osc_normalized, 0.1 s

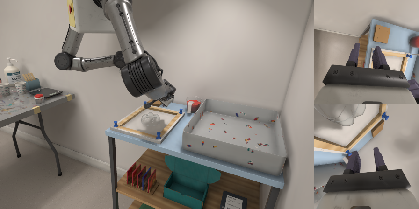R 304 -165 125, 32 73 -61, -47 68 56, 36. L 244 119 174, 53 29 -80, 62 -78 13, 36. Base. Camera -182 -1059 518, 42 83 -38, 90 -44 3

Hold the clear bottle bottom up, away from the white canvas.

[-0.129, -0.046, 0.000, 0.077, 0.111, -0.165, -0.63, 0.001, -0.140, 0.010, -0.106, 0.070, -0.114, 0.23, 0.000, 0.000, 0.000]
